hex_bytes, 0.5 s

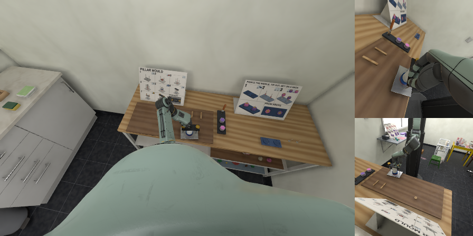R 51 828 454, 6 100 0, 97 -5 -22, 7, tips 20 43 148, 30 66 149, 9 72 151, -14 49 75. Camera 979, 0 86 52, 100 0 0

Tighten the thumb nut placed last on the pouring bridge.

7FF7FA805800800801BE47F975E7FF8068C28027F98C88088007FE837
